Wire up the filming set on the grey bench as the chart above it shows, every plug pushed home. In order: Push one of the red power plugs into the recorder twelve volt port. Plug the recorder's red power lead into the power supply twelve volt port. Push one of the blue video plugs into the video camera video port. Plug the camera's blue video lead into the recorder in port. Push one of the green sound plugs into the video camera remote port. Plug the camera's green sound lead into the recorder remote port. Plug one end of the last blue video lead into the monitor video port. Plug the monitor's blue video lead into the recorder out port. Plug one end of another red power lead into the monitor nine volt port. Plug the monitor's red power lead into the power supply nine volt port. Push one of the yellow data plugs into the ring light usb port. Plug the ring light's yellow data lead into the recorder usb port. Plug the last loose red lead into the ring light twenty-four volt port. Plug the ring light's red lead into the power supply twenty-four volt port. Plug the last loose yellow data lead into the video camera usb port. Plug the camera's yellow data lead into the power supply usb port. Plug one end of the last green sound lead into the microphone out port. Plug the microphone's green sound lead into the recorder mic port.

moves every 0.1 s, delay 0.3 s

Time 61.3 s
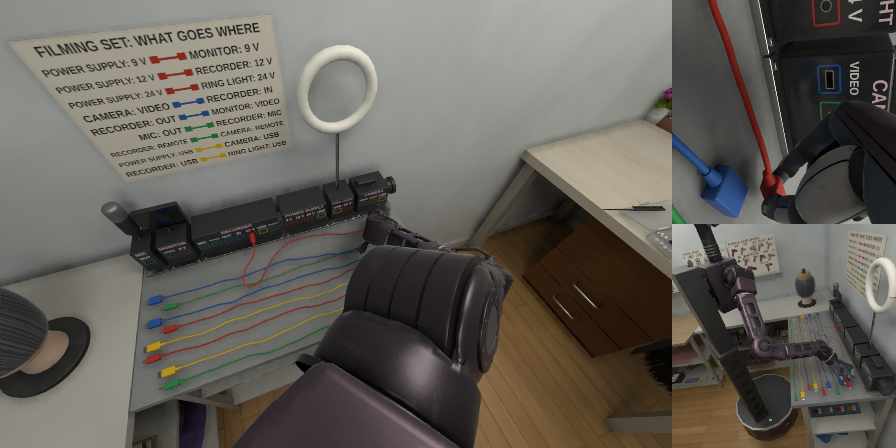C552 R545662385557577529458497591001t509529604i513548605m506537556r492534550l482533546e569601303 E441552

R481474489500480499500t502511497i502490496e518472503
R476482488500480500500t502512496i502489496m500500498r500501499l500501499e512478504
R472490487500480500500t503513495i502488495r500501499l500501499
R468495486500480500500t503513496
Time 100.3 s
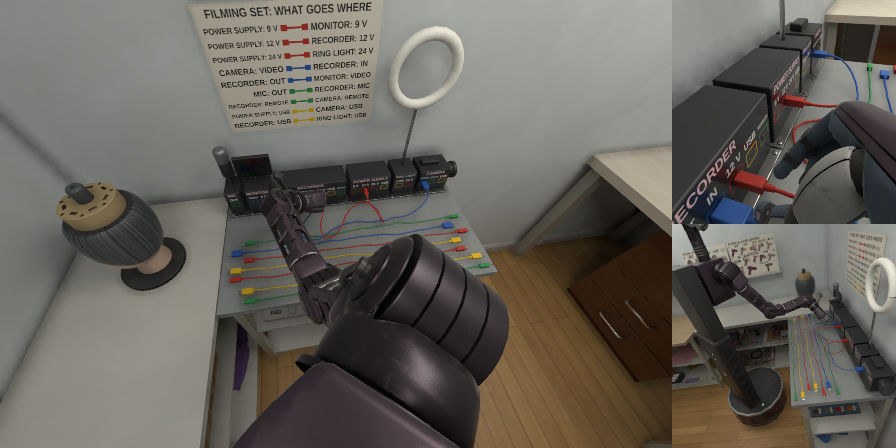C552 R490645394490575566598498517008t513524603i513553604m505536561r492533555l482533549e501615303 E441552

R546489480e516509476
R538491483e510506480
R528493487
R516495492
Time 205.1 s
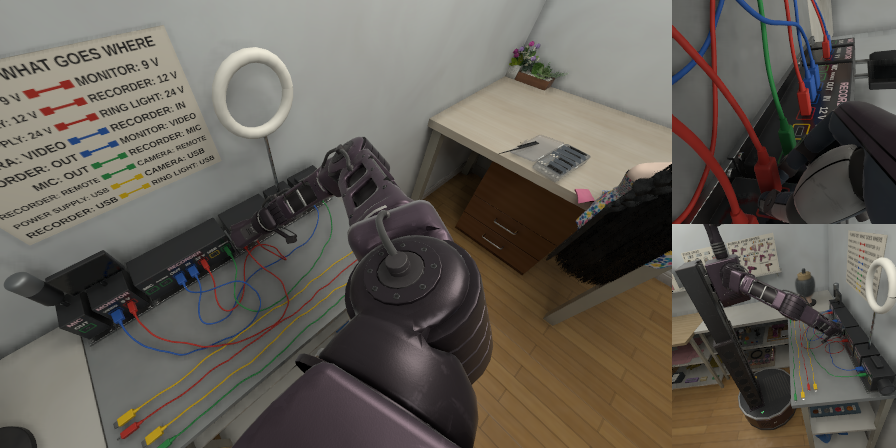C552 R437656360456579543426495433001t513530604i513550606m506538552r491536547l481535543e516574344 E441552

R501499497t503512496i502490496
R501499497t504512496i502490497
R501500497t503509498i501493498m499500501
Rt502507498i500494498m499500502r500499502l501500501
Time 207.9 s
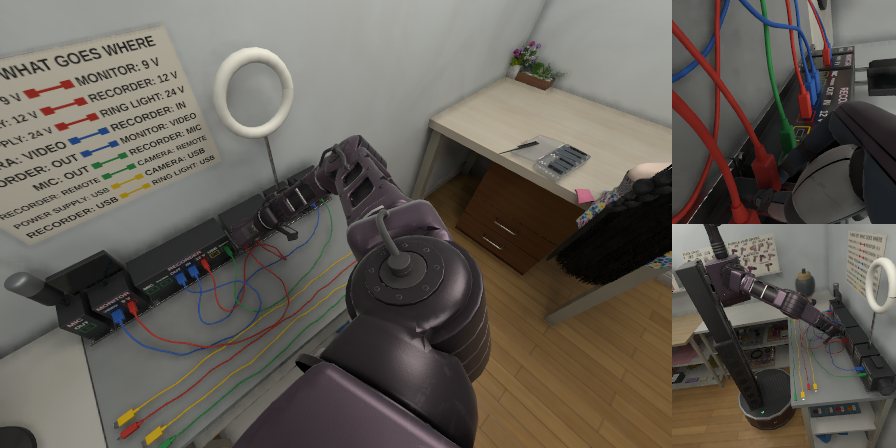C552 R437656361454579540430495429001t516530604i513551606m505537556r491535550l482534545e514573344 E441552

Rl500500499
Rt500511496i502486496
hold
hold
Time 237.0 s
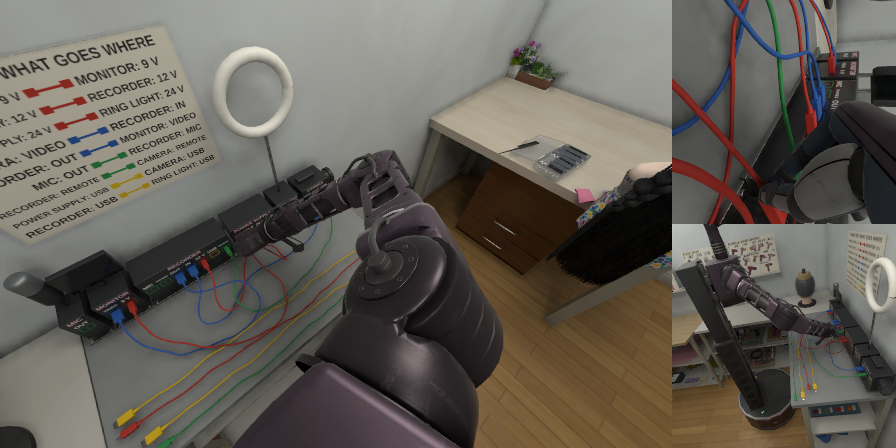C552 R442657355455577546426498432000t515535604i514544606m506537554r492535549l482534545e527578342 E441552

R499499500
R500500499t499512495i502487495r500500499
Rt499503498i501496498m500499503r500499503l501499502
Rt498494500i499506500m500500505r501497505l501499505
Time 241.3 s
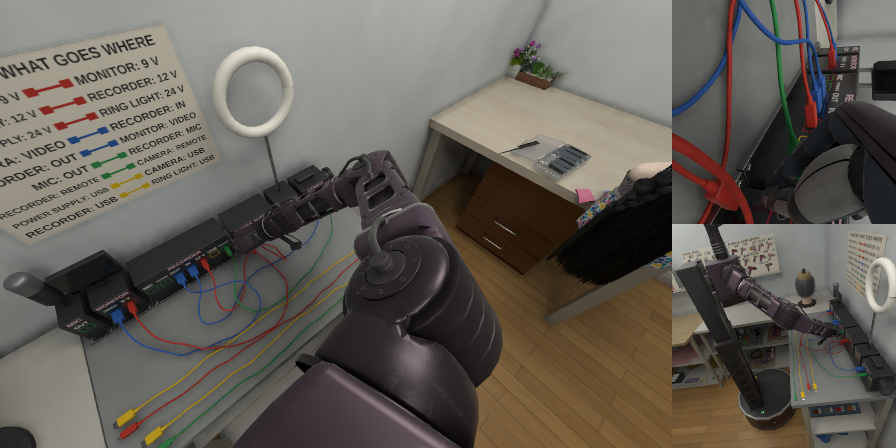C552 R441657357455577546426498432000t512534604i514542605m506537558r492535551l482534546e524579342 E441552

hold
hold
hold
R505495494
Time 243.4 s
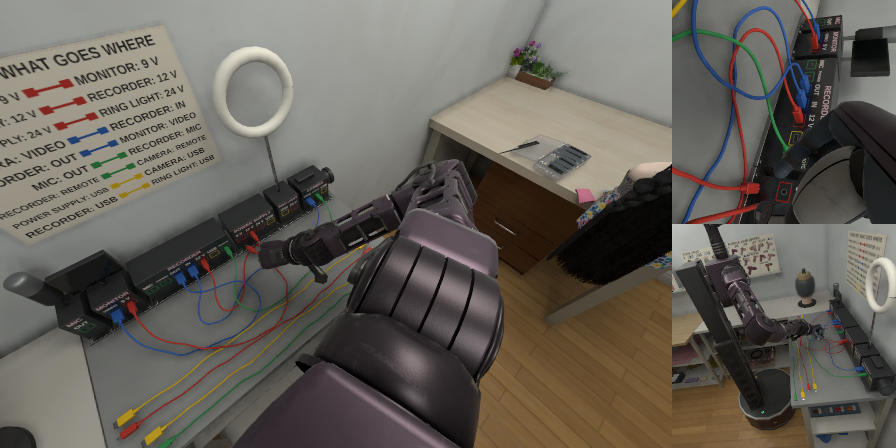C552 R464647342474577558407497462012t512523604i513557606m506537563r492534555l482533550e553578336 E441552

R500526496500491500500t500504499i500496499m500500499r500500499
R498526500500493500500t500499500i499501500m500500501r500500501l500500501
R495524505500496500500t500505499i500496499m500500499r500500499l500500499
R493521508t500499500i500501500m500500501r500500501l500500501
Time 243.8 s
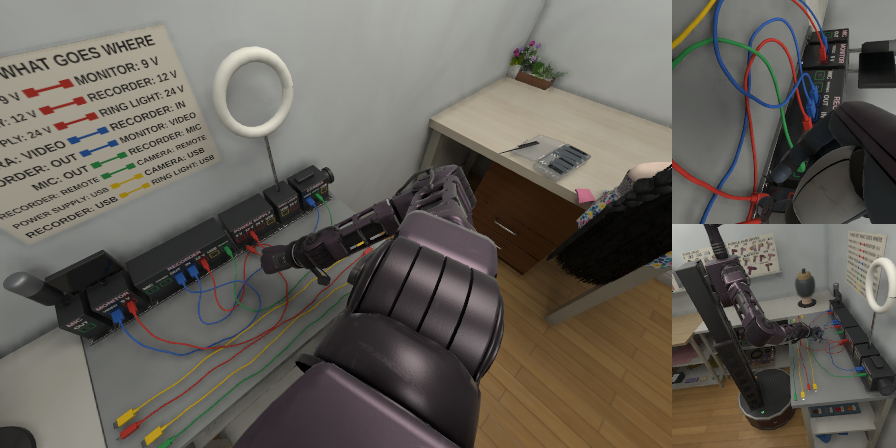C552 R465652341469577556410497456005t513526604i513552605m505537562r492534555l482533549e553581335 E441552

R493517509t501504499i501497499m500500499r500500499l500500499
R495514507t500497501i499504501m500500501r500500501l500500501
R496512505
R497507503
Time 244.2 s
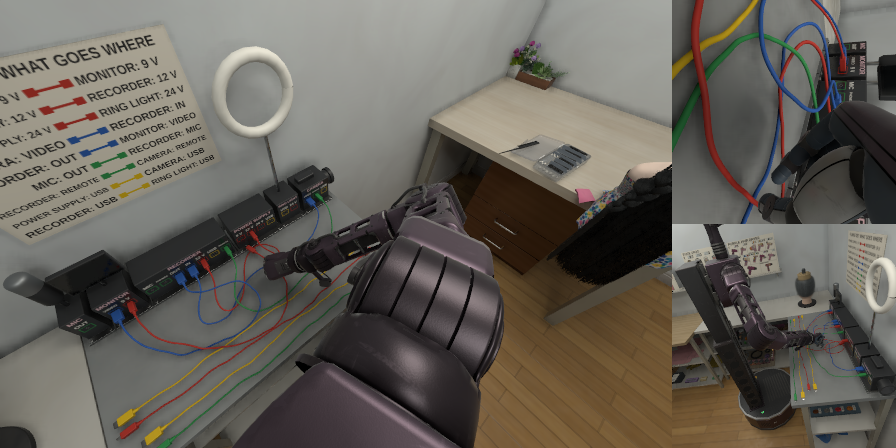C552 R463663342465577554414496450002t513528603i513550604m505536562r492533555l482533549e550588331 E441552

R499503501
hold
hold
Rt501503501i501496501
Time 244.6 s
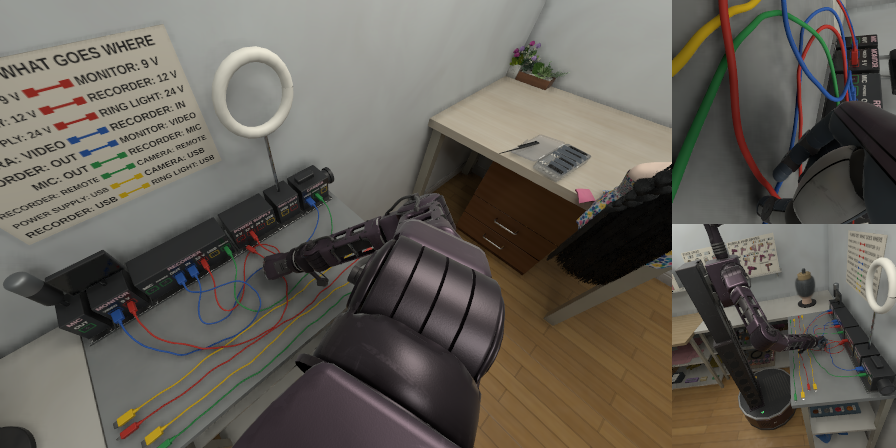C552 R461668345465577554413496450006t513526604i513553605m505536563r492533556l482533550e547592330 E441552

hold
Rt501504500i501495500
Rt501506500i501491499
Rt501506500i501491499
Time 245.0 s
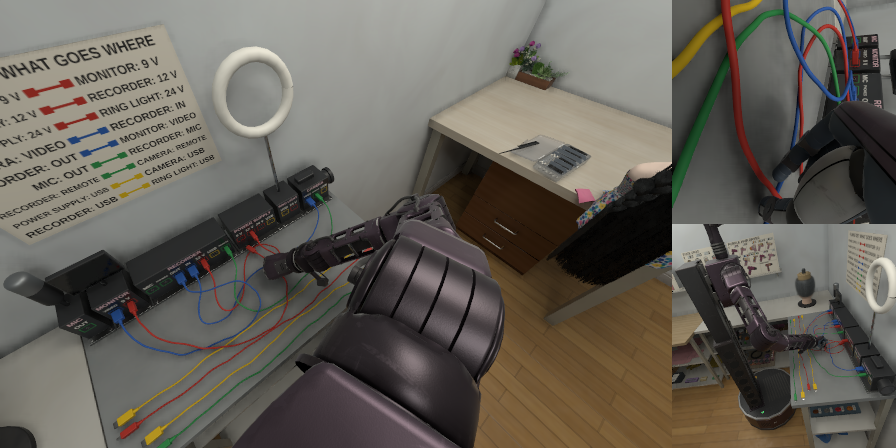C552 R461668345466577554413497450006t512527604i513553606m505537563r492533556l482533550e547592330 E441552

Ri501491499
Rt501506500i502491498
Rt501507500
Rt501508499i501492498
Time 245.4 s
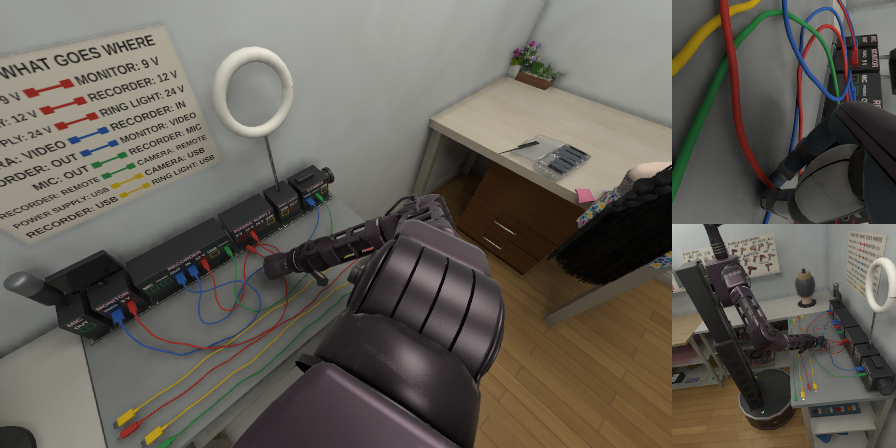C552 R461668345465577554413496450000t512532605i513547607m505537563r492533556l482533550e547592330 E441552

Rt501507497i501491497m500500499
Rt501513496i502485495m500500498r500500498l500500498
Rt502518494i503482493m500500497l501500498
Rm500500497r500500497
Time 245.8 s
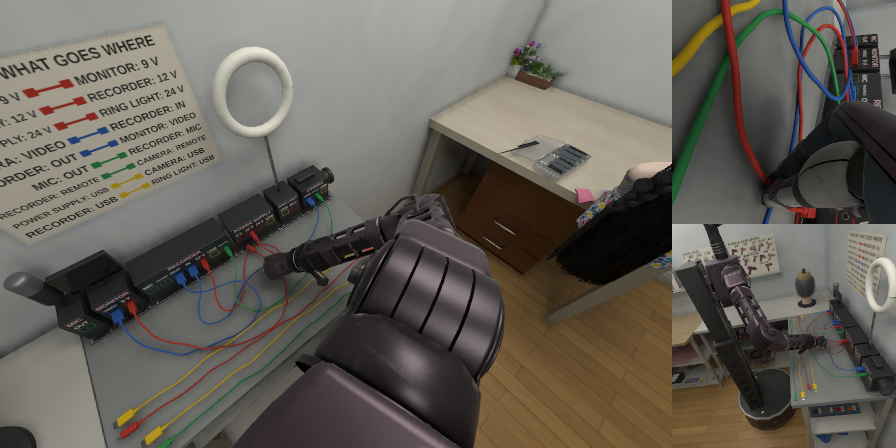C552 R461668345466577554413496450000t512535606i514546606m505537563r492533556l482533550e547592330 E441552

Ri503482493m500500497l501500498
Rm500500497r500500498
Rr500500498l500500498
Rm500500497r500500498l500500498
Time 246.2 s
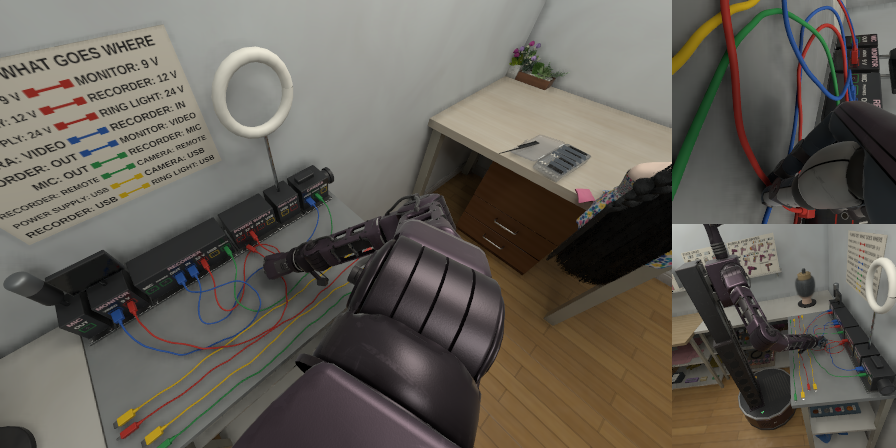C552 R461667345465576554413496450000t512535606i515546606m505537559r492533553l483533548e547592330 E441552

Rr500500498
R500500497m500500498r500500498l500500498
R501497493m500500498r500500498
R503495488500501500500r500501498l500501498
R504495485500504500500t501515495i502483494m500501498
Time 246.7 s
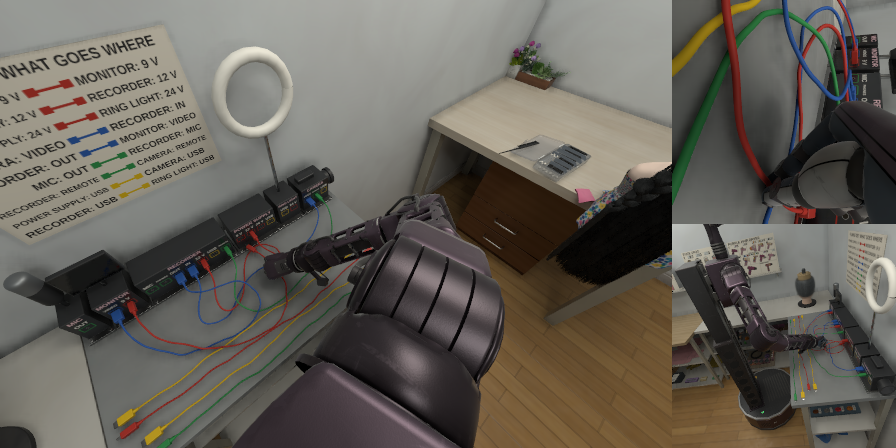C552 R461668345466577554413496450000t512535606i514546606m505537555r492533550l482533545e547592330 E441552

R504496482500508500500t501511496i501487495m500501499
R504497479500511500500t501510497i501488496m500500501r499502500l500501501e506507490
R504498477501513500500r499501501l500500501
R503499476501513500500m500499502
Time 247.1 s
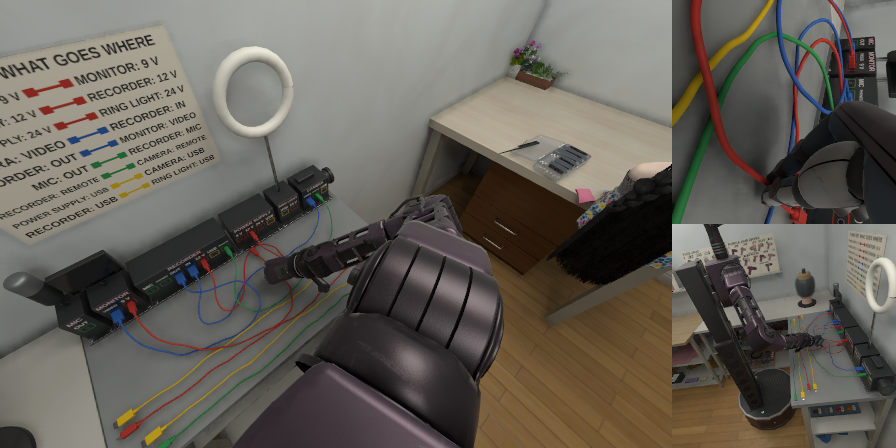C552 R463666340468577555412496454000t513535606i516546606m505538553r492534548l482534543e550592329 E441552

R503499477500514500500r500500501l500500501
R503498478500514500500m500500501
R504499478500513500500m500500501
R504499478500513500500
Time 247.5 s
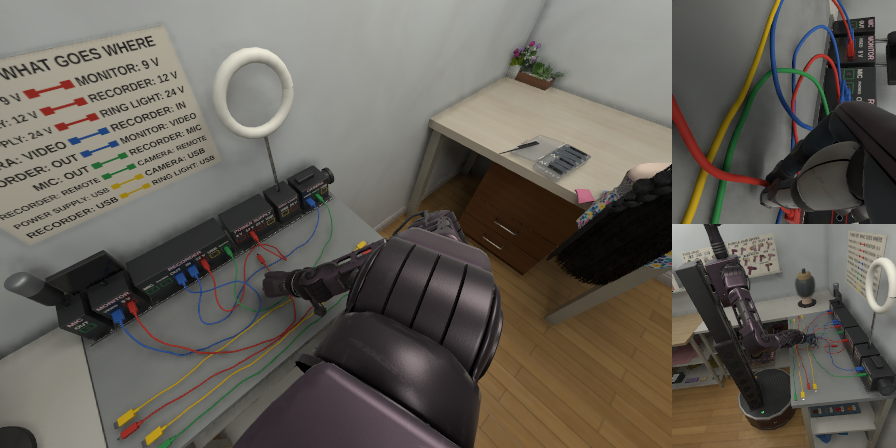C552 R465666331478576561405497470000t513534606i515546606m505537555r491535549l482534544e553597324 E441552

R503498479500513499500
R503498481501512499500
R502499486501508500500
R501500493500504500500
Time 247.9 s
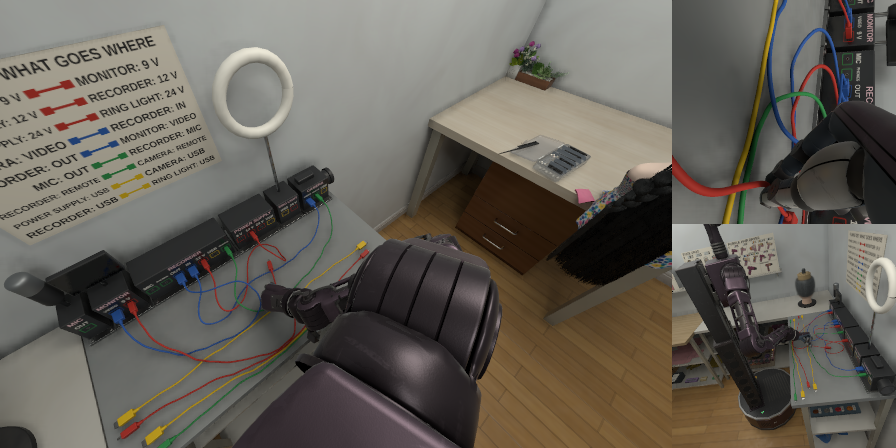C552 R467665323489577563401496487000t513534606i515546606m505537556r491535549l482534545e554604315 E441552

hold
hold
hold
R499500499
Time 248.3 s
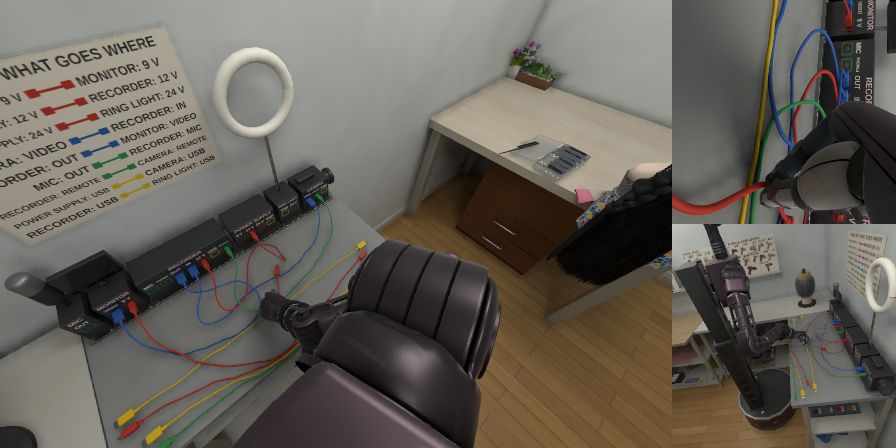C552 R469665318497577564400497500000t513534606i515546606m505537556r491535549l482534545e554608309 E441552

hold
R498500499
hold
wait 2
R500491504
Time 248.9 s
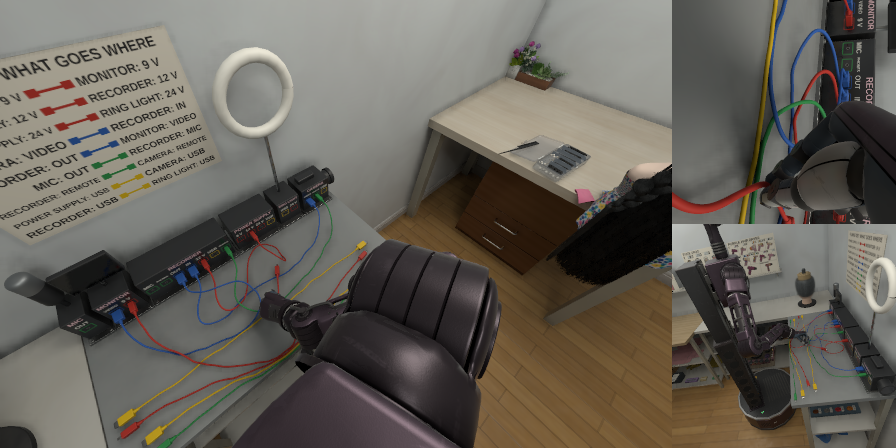C552 R469665318497577564400497500000t513534606i515546606m505537556r491535549l482534545e554608308 E441552

R500482508
R501476511e503487518
R502475513500501500500e503486519
R503474514500505500500e503487515
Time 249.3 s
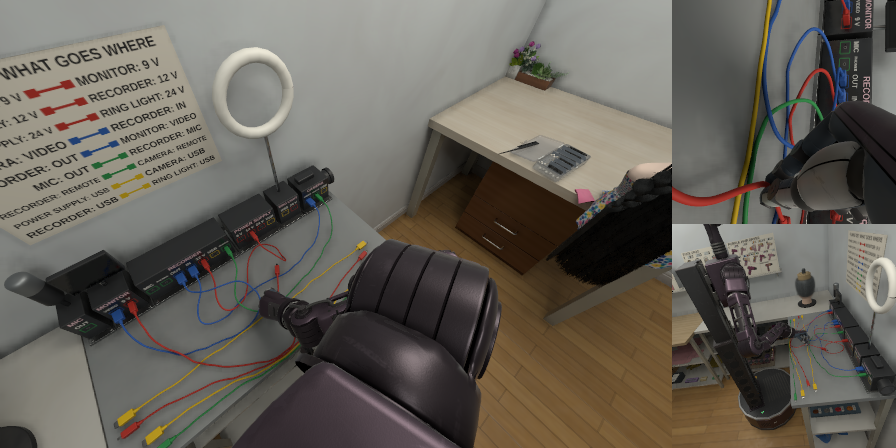C552 R469662319497577564400497500000t513534606i515546606m505537556r491535549l482534545e554608309 E441552

R505473514500508500500
R508473514501513500500
R510475515501516500500
R513478517500518500500t500512496i500487495e502505493
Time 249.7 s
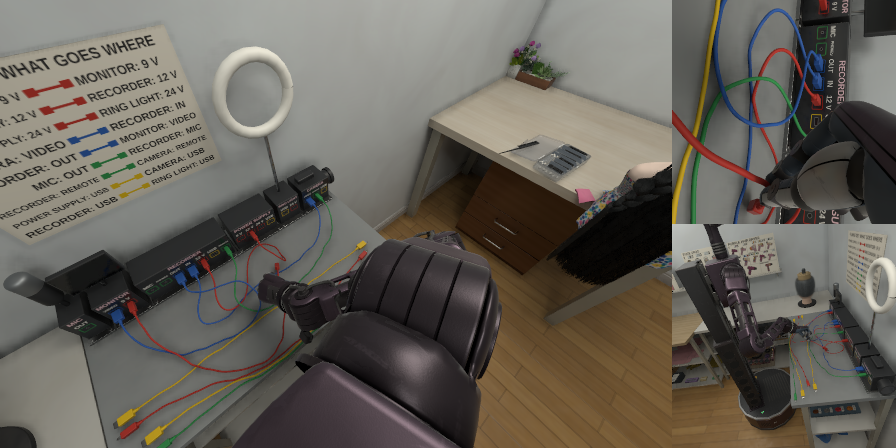C552 R470652324500577564400497504000t513534606i515546606m505537556r491535549l482534545e555602316 E441552

R515481519500519499500t501513496i501486495m500500499e505510484
R519487520500518499500t501515495i502485494m500501498r500501499l500500499e508512478
R523493522501516500500t502516495i503484494r500501498e510510477
R525499524501515500500t501517494i501483493m500501498l500500498e511509476
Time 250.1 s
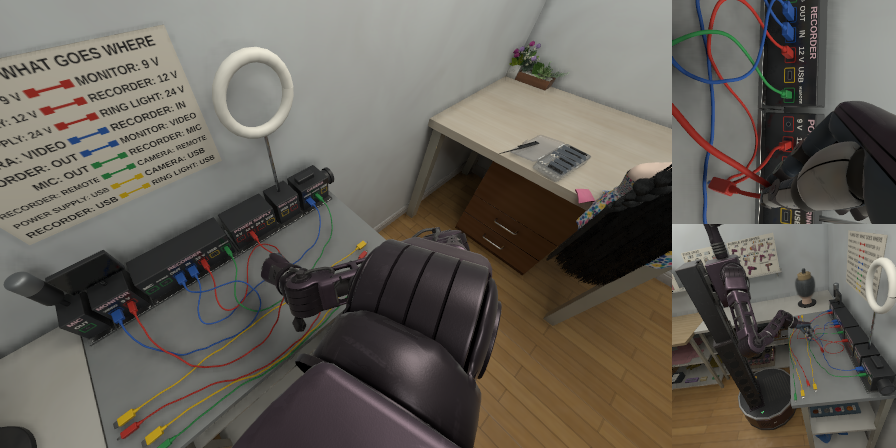C552 R475642332514577562404496527000t512534606i514545606m505537556r491535549l482534545e556601317 E441552

R525501525501514499500t501518494i502482493e509509475
R524502524501513499500r500500499e506510474
R524503524501513499500e503511474
R523506523501512500500t502517494e499513473
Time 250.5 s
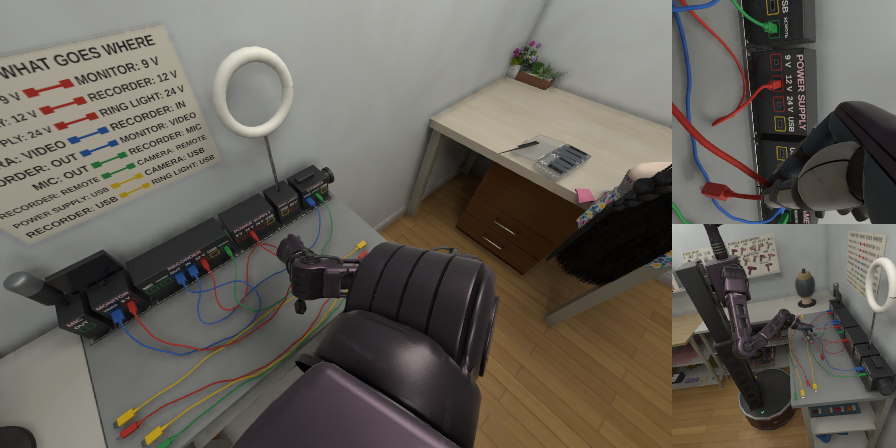C552 R485639342528577557412497548000t511535606i514546606m505538554r491536548l481535543e560605308 E441552

R520510519501511500500e494514473
R512517510500507499500e490515474
R502522502500503499500
R496523497501501500500t502515495i503484494l500501500
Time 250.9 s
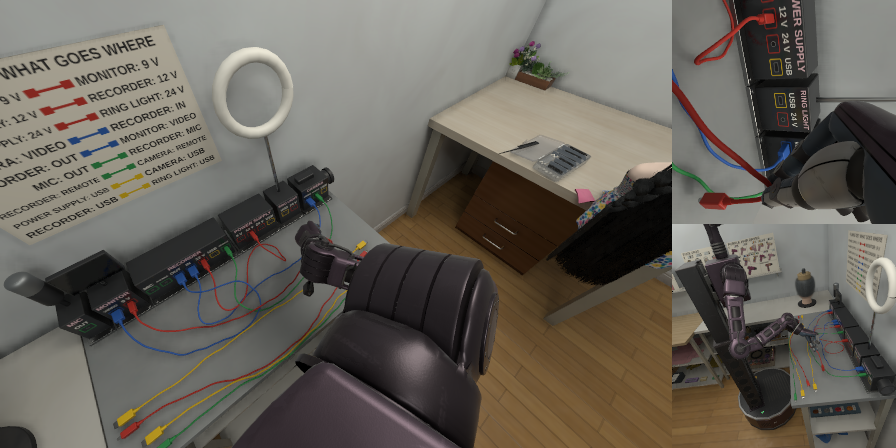C552 R495641352538577551422496563000t512535606i514546606m505538553r491536547l481534543e562610297 E441552

R494522495t502511497i502487496
R493521493t502510497i502489496m500499501r500500501l501500501
R492519492m500499502r500499502l501499502
R491518492
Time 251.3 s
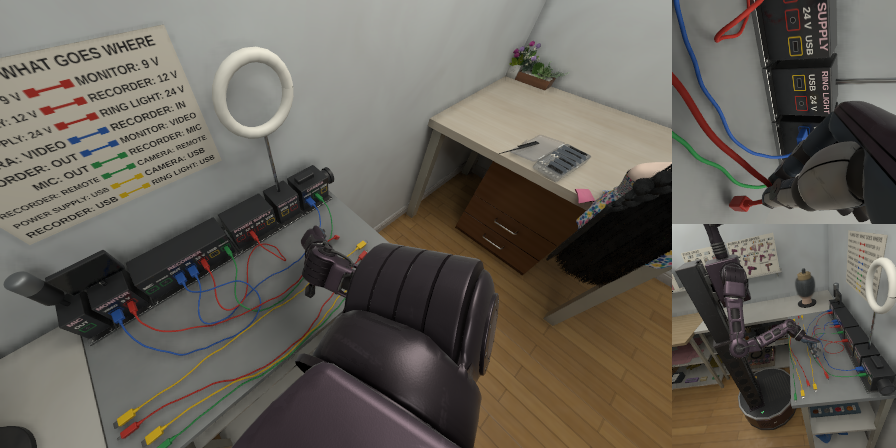C552 R497650353541577549426497567000t511535606i513546606m505538553r491536547l481535543e558615289 E441552

R490517492m500500502
R490516491r500500501l500500501
R491516491
R491516492
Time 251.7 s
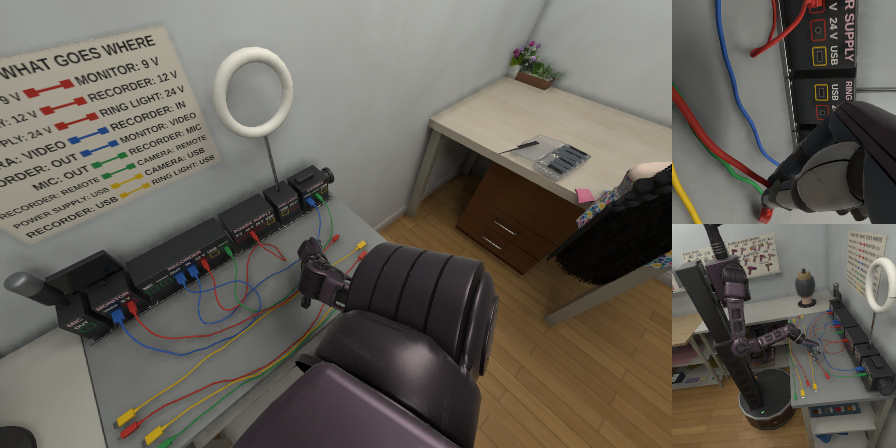C552 R494658350541577550426497567000t512534606i514545606m505537555r492535549l482534544e555617285 E441552

R492514492
R495508495
hold
hold
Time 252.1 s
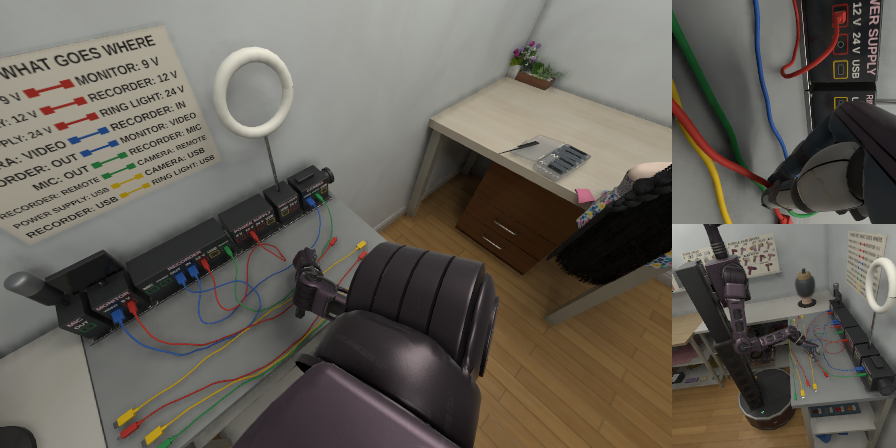C552 R490665346541577550426497567000t512534606i514545606m505537556r492535550l482534545e550619282 E441552

hold
hold
hold
R500500500
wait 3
R504494502500503500500
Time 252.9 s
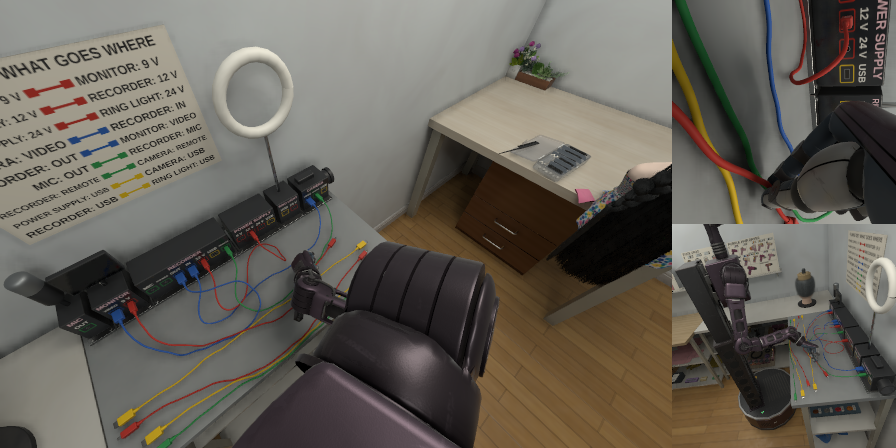C552 R490666346541577550426497567000t512534606i514545606m505537556r492535550l482534545e549620281 E441552

R508488504500507500500
R511486505500509500500
R512486506500509500500
R513490508500510499500
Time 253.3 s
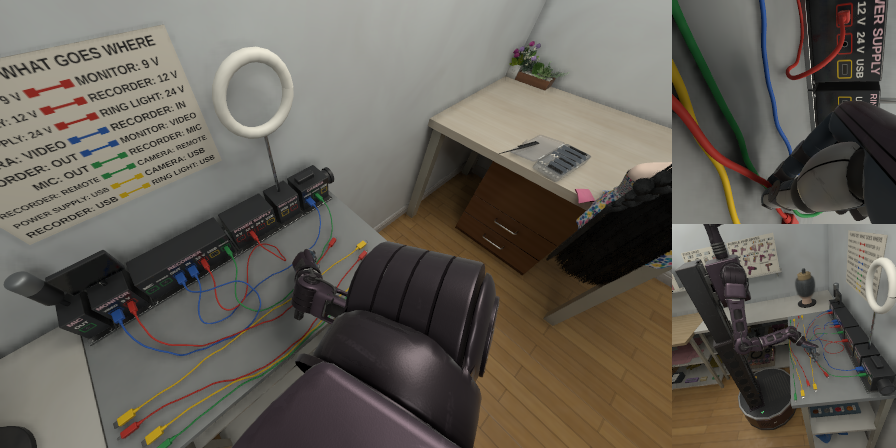C552 R490665346541577549427497568000t512534606i514545606m505537556r492535550l482534545e550620281 E441552

R513496510500510499500
R511504509500508499500e492503498
R507510506500506500500
R502514503
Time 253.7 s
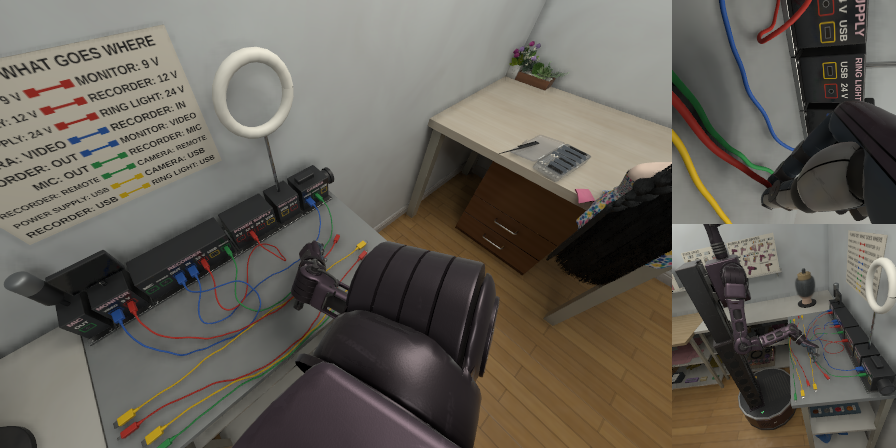C552 R497660349549577542438497578000t512534606i514545606m505537556r492535550l482534545e549620280 E441552

R498514500
R497509499
hold
hold
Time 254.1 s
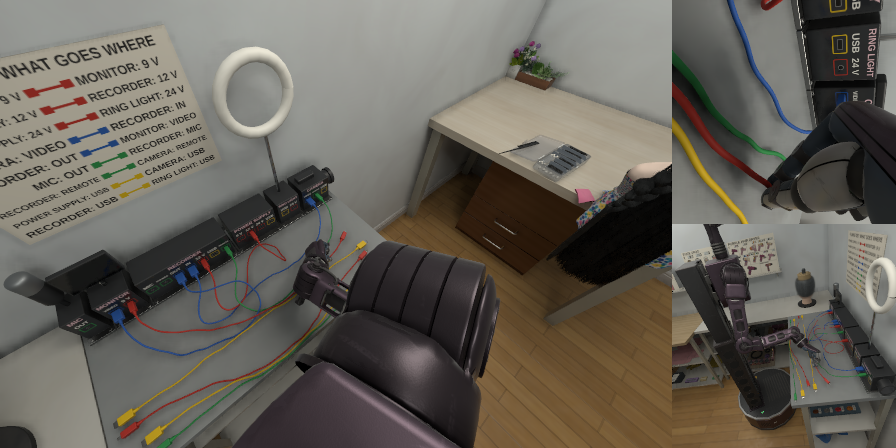C552 R499664352551577538444497583000t512534606i514545606m505537556r492535550l482534545e546621280 E441552

R500500499
hold
Rt502509497i502491497m500500501r500500501
Rt501501499i500499499m500499503r500499502l501499502
Rt501492499i499508500m500500505r500498503l500499503
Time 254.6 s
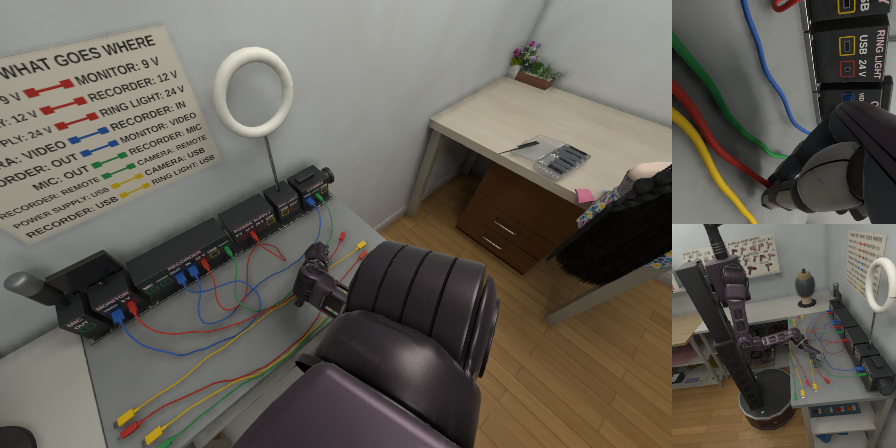C552 R499666352551577538443497582000t512534606i514545606m505537556r492535550l482534545e545621279 E441552

Rt500489499i498512500m500500505r500500502l500500503
Rt501489498i499513498r500500502l500500502
Rt500493499i499507499r500500502
Rt501498500l500500501
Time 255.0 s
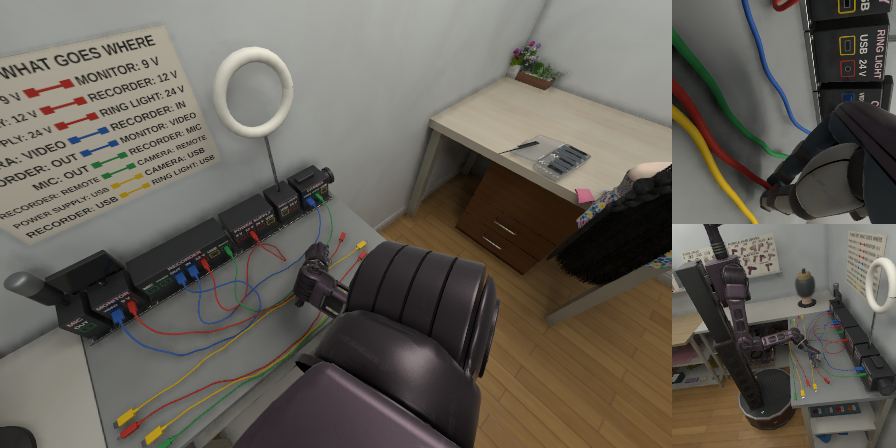C552 R499666352551577538443497582000t512531606i514546606m505536559r492534552l482533547e546621279 E441552

Rr500500502l500500501
Rt500501500
hold
R499496499500499500500l501499501
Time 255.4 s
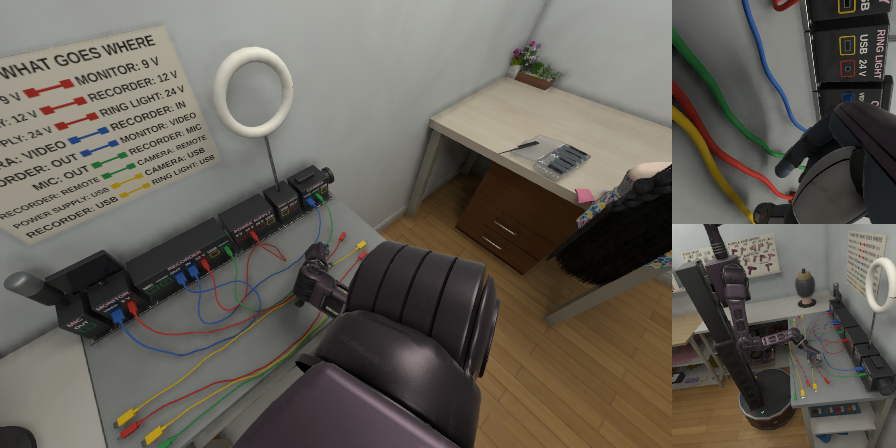C552 R499666352551577538443497582013t513522605i512557605m505537562r492534555l482533549e546621279 E441552

R499490499500495500500
R502484502500490500500
R506481507500486500500
R510480513500484500500
R512480517501483500500
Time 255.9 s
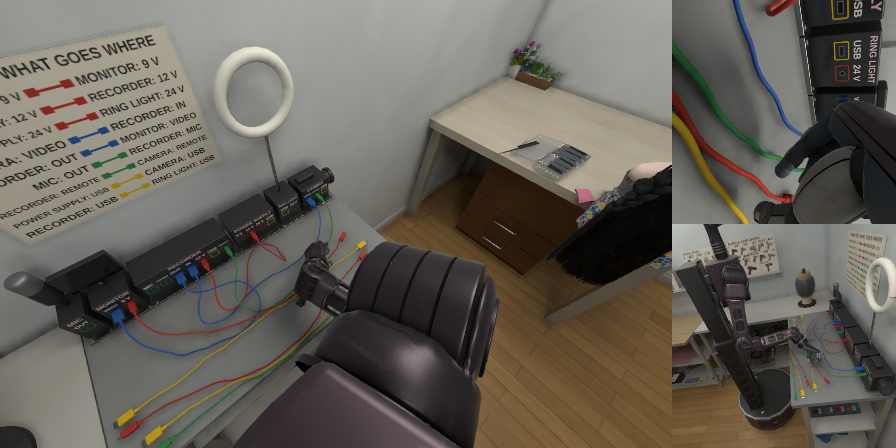C552 R499664351550577540441497581012t513522604i512557605m505537562r492534556l482533550e547621279 E441552

R513480520501483500500
R513481520500483500500
R513481520500482500500
R514481520500482500500
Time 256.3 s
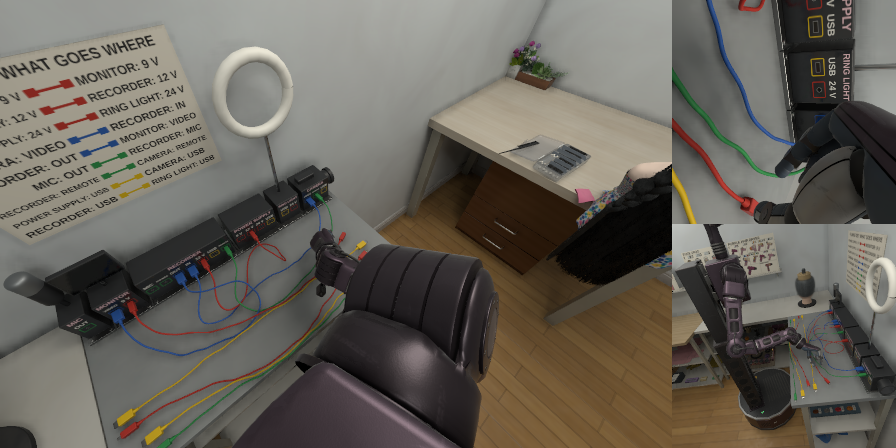C552 R503655358539576552423497563012t513522604i512557605m505537562r492534556l482532550e560614287 E441552

R512483518500484500500
R509486515500487500500
R506491510500492500500
R502496504
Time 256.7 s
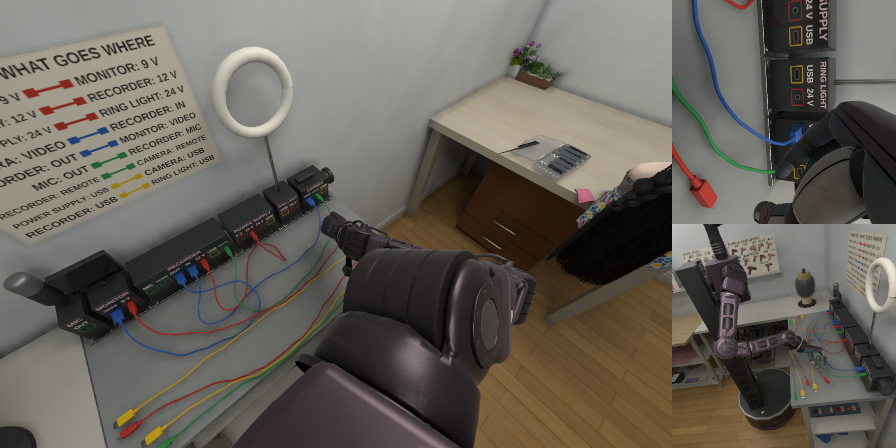C552 R508647367525576560409497542012t513522604i512557605m505537562r492534556l482532550e574599299 E441552

R500499501500499500500
R499500499
hold
hold
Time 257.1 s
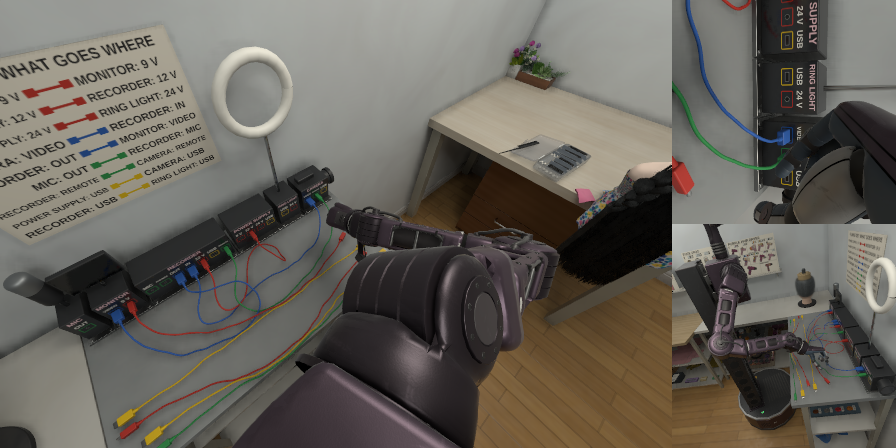C552 R510644370518577562406496533012t513522604i512557605m505537562r492534556l482532550e579589305 E441552

hold
R498511501500501500500
R498523502500502500500
R497535503500504500500
R496540503500504500500
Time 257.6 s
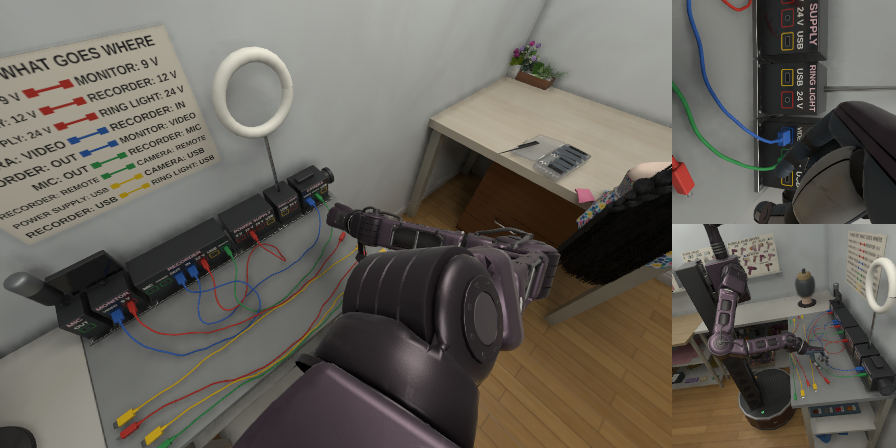C552 R510645370518577562405496532012t513522604i512557605m505537562r492534556l482532550e579589305 E441552

R496536501
R498528500500501500500
R499520499
R500514499t500504500i500496500
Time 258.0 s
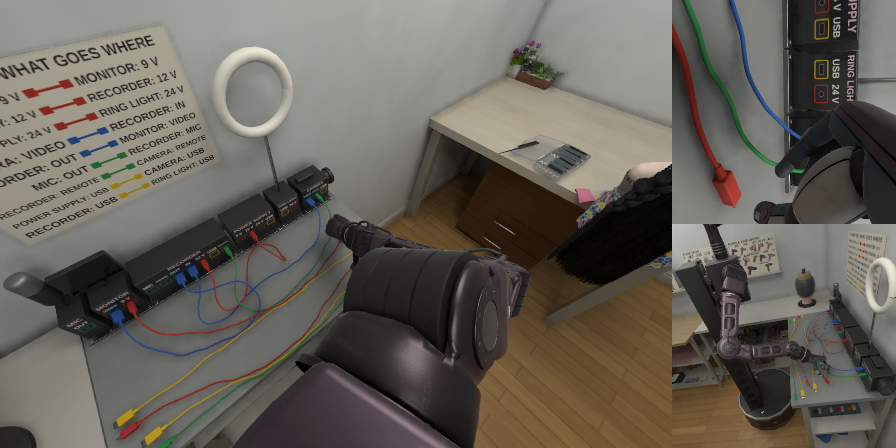C552 R509660372521577561407496537012t513522604i512557605m505537562r492534556l482532550e572599301 E441552

R499508499
R499504500t500504500i500496500
Rt501504500i501496500
Rt502504500i501496500
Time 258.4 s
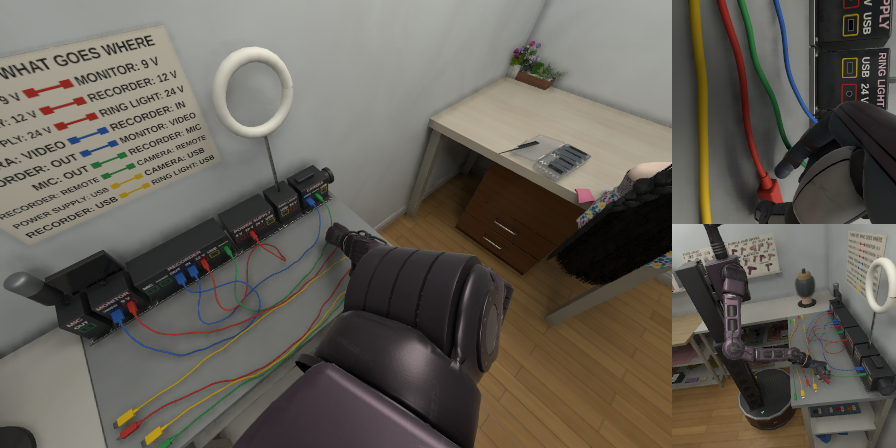C552 R509668372521577560407497537010t512524604i512555605m505537562r492534556l482532550e568605299 E441552

R500501500t502505500i501495500
Rt502505500i501494500
Rt501501500i500494500
Rt502504499i501494498r500500499l500500499
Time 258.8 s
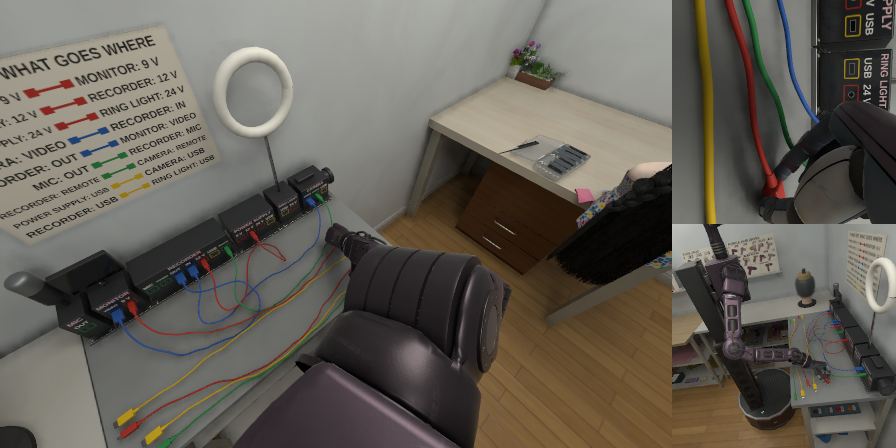C552 R509668372521577561407496537005t511527604i513552606m505537562r492534556l482532550e567605299 E441552

Rt502508497i502490496m500500498r500500497l500500498
Rt502510497m500500497
Rt502511497i502489497l501500498
Rm500500497r500500498l501500498
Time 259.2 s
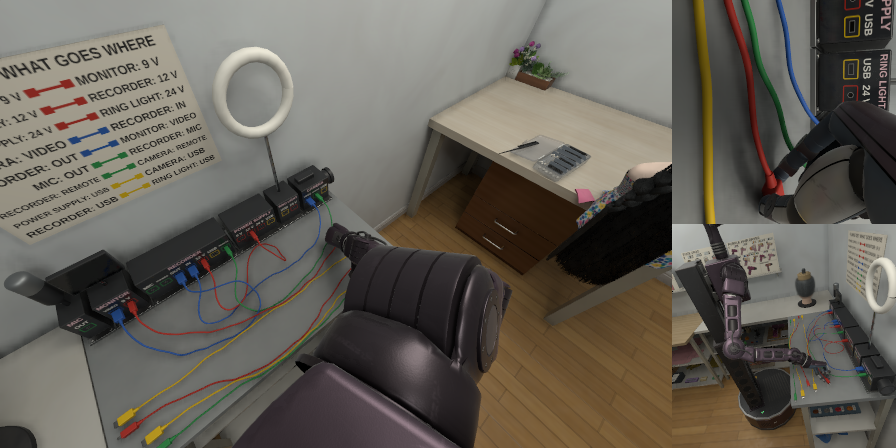C552 R509668372521577561407496537003t511528605i513551606m505537562r492534555l482533550e567605299 E441552

R500496499t502512496i502487495r500500498
R500487499t502513496m500500497r500500498l500500498
R499474498500496499500t502511497i502489496r500500498l500500498
R497463493500491499500t501507498i501493498m500500497r500500498
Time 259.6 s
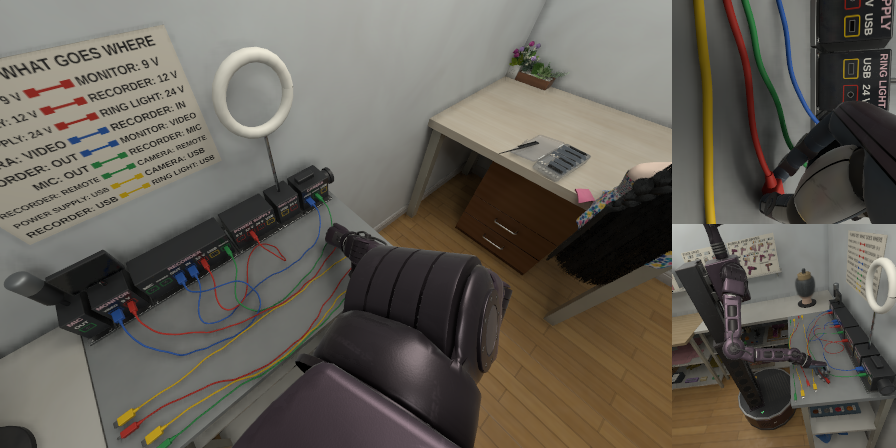C552 R509668372521577561407496537002t512529604i513550606m505537558r492534552l483533547e567605299 E441552

R494458489500486500500i501494498r500501498l500501499e526458522
R490458486500483500500t501509498i501492498e523454524
R481466485500482500500t502510497i502491497l500501499e514460525
R471477484500481500500t502511496i502489496m500500499r499501499
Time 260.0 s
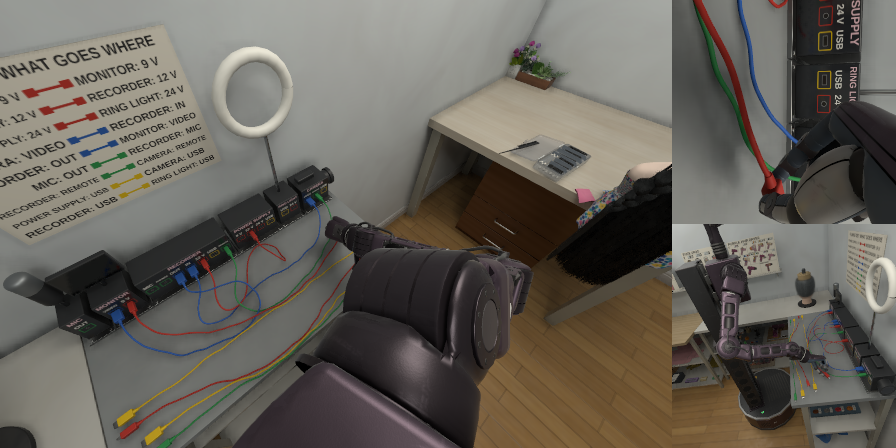C552 R508656370517577562404497529002t512529605i513550606m506537555r492534550l482533545e573598302 E441552

R462487484500481500500t502512496i502488496l500501499
R455495484500481500500t502511497i501489497m500501499r500501499l500501499
R450500484500481500500t502512496i501488496r500501499
R449501483499480500500t502513496i501487495r500501499
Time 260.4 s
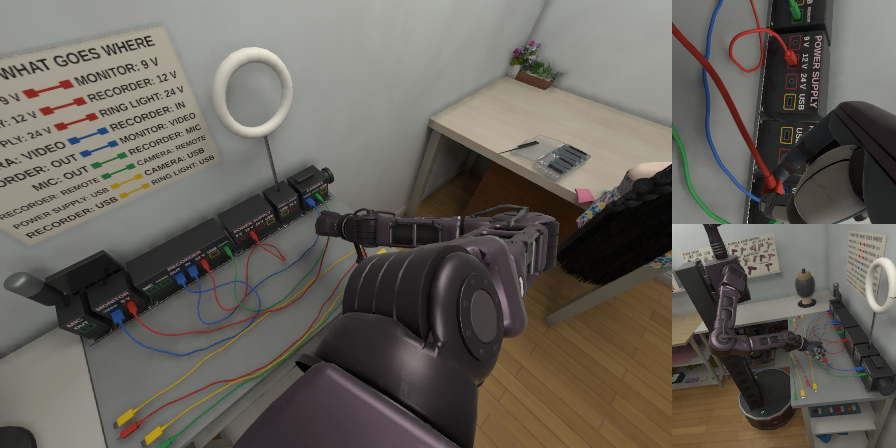C552 R499643363500576565400497503002t512529604i514550606m506537554r492535549l482534544e579582312 E441552

R450501484499481500500i502487495m500500499
R450502484499481501500l500500499
R450502484500481501500
R450502485500480500500
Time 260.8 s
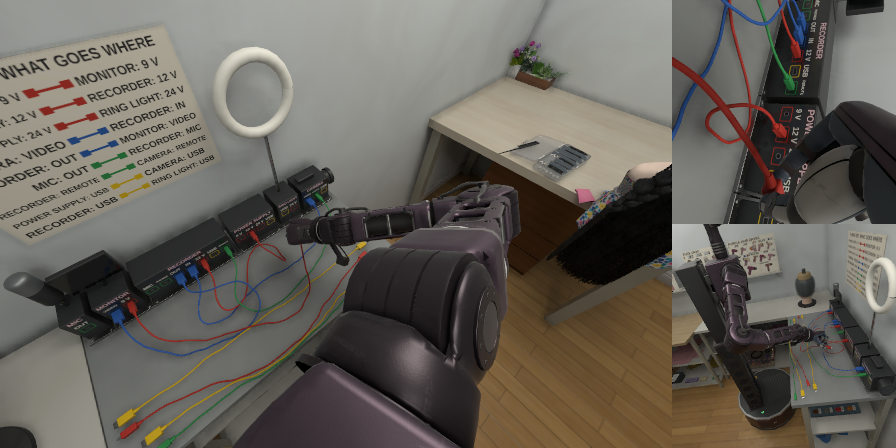C552 R481643357484576563402497479002t512529605i513549606m506538553r492536548l482535543e569580325 E441552

R454507489499481500500
R460514496499483500500
R468520503499486501500
R478523509500489501500
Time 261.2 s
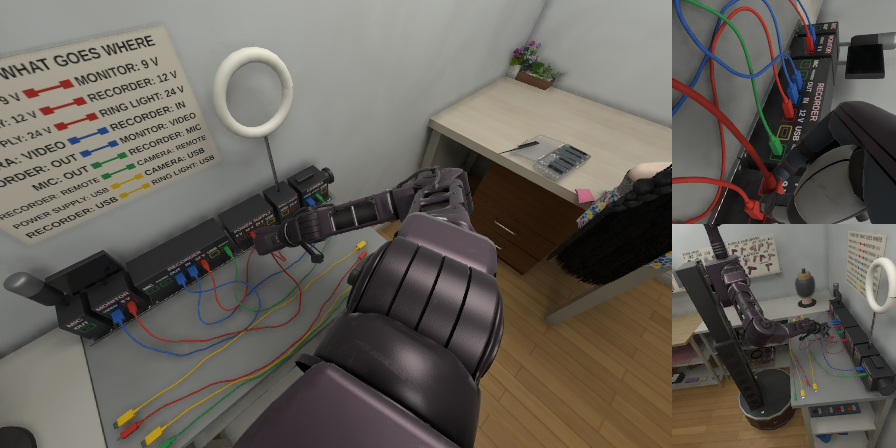C552 R457645349466576555413497450002t511529605i514549606m506538552r491536547l482535543e553581335 E441552

R486521513500493500500
R490515513500496500500
R492508509
R496503503500499499500t502509497i501491497
